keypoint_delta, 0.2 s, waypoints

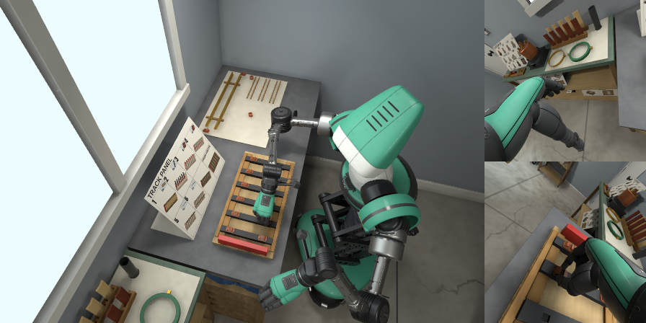R 99 1196 602, 2 100 -5, -30 -4 -95, 4, tips 16 34 124, 16 61 124, 6 45 62, -10 43 56, -22 42 51. L 110 1020 278, -1 100 1, 95 1 30, 96, tips 15 12 123, 21 -106 124, 4 -106 125, -13 -107 122, -28 -104 102. Base. Camera 2046, 0 80 60, 100 0 0

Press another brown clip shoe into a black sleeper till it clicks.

R500498500501501504498501495t500497500i500503500m500500500r500500500l501500500 L500500500 B500500500
